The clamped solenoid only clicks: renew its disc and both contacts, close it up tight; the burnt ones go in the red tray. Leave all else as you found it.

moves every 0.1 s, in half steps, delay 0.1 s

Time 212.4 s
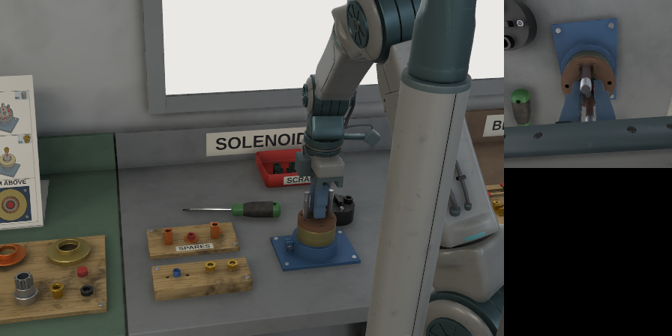C527 R532661512500600500520500402014e541549443

R500474500
R502456500
R502446498
R500438500
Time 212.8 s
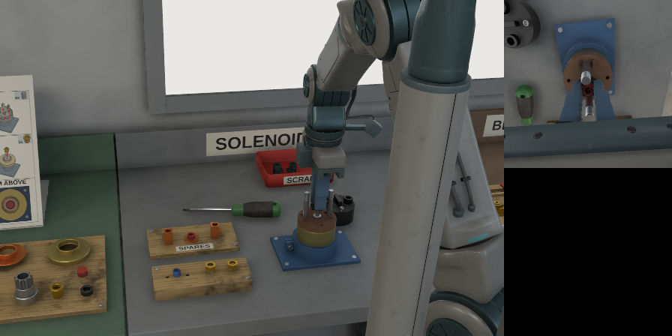C527 R532654512500600500520500402014e544547439

R500440502
R502450514
R502466530
R505486560502500500500
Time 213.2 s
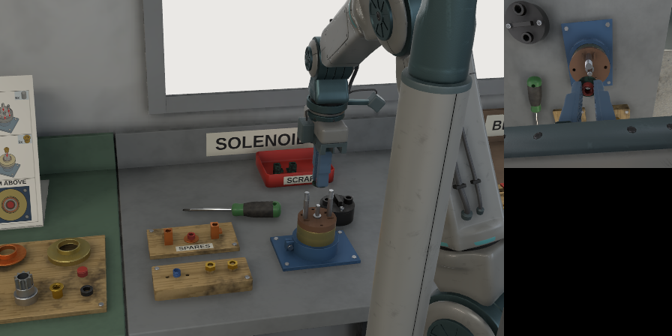C527 R533644514500600500520500402014e546545437

R505502586504500501500
R505514604504500501500
R506520610504500501500
R508526612506500501500e472556583
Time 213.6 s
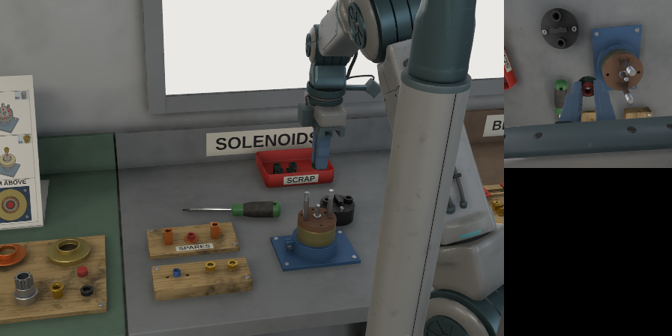C527 R534646536499600502520502402014e541553451

R508530610506500501500
R506534608506500501500
R506536608506500501500
R508540608506500501500
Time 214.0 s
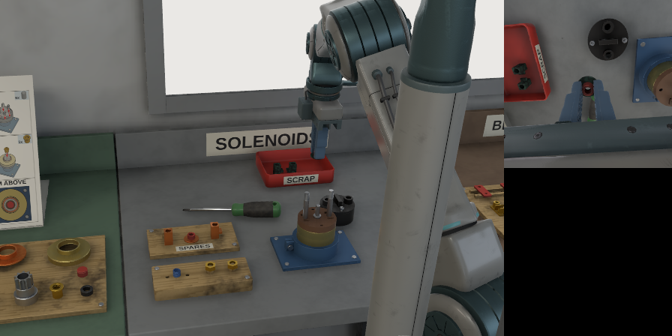C527 R535652555499600505520505402014e538566468

R508542606506500501500
R505546604506500501500
R505548602506500501500
R506550594506500501500
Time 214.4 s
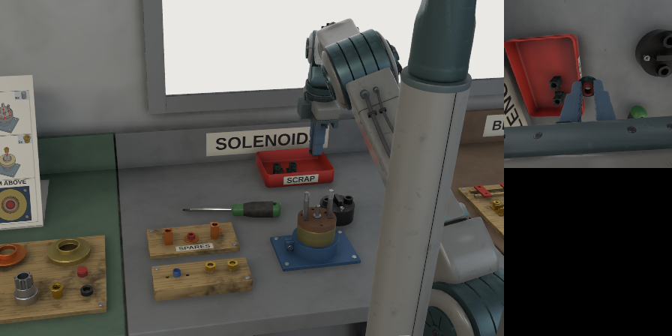C527 R536661576499600508520508402014e541585485

R504548582506500501500
R503534558
R501520534
R500510516502500502500
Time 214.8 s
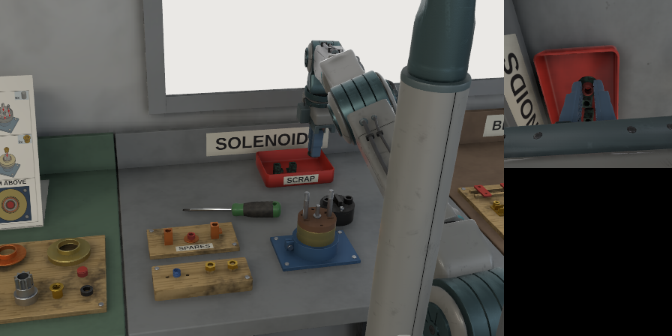C527 R537668589498599511520511403014e546602495

R501506508
hold
hold
hold
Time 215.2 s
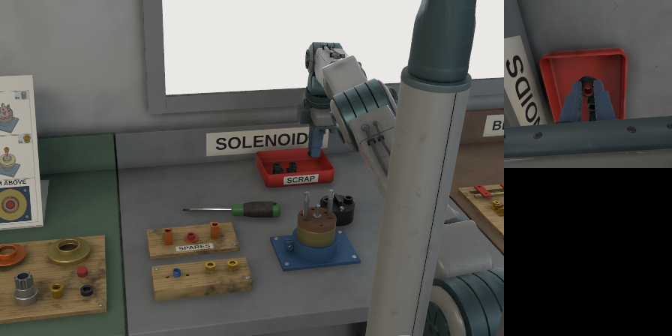C527 R537669590498599511520512403014e546604496

hold
R500512500
R500526500
R500546500
R502554500
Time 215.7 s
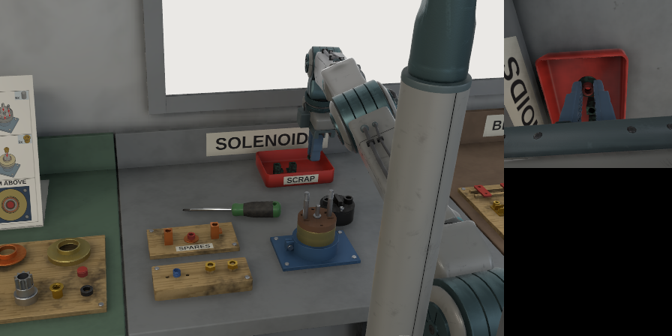C527 R537675590498599511520511403014e546605496

R502546500
R500528500
R500512500
hold
